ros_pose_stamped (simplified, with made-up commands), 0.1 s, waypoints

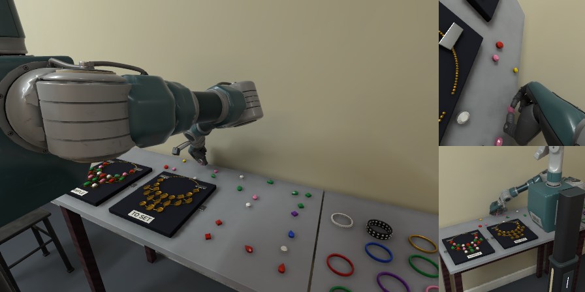R 647 44 27, 31 -32 -90, 48 87 -14, 4, tips 18 32 107, 18 59 108, 6 43 69, -10 40 61, -21 40 56. Base. Camera -107 -435 491, 82 43 -39, 45 -89 -3
pose: {position: {x: 0.6473, y: 0.0437, z: 0.0270}, orientation: {x: 0.228, y: 0.947, z: -0.120, w: 0.191}}
gripper: {position: 0.0037}
thumb: {thumb_x: 0.0183, thumb_y: 0.0324, thumb_z: 0.1066}
index: {index_x: 0.0184, index_y: 0.0587, index_z: 0.1082}
middle: {middle_x: 0.0062, middle_y: 0.0435, middle_z: 0.0689}
ring: {ring_x: -0.0098, ring_y: 0.0401, ring_z: 0.0614}
little: {little_x: -0.0209, little_y: 0.0399, little_z: 0.0556}
base: {forward: 0.0000, left: 0.0000, turn_left: 0.000}

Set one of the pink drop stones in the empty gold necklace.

pose: {position: {x: 0.6304, y: 0.0412, z: 0.0354}, orientation: {x: 0.295, y: 0.928, z: -0.136, w: 0.181}}
gripper: {position: 0.0012}
thumb: {thumb_x: 0.0173, thumb_y: 0.0334, thumb_z: 0.1056}
index: {index_x: 0.0183, index_y: 0.0556, index_z: 0.1069}
middle: {middle_x: 0.0062, middle_y: 0.0435, middle_z: 0.0669}
ring: {ring_x: -0.0098, ring_y: 0.0401, ring_z: 0.0592}
little: {little_x: -0.0209, little_y: 0.0393, little_z: 0.0550}
base: {forward: 0.0000, left: -0.0005, turn_left: 0.000}
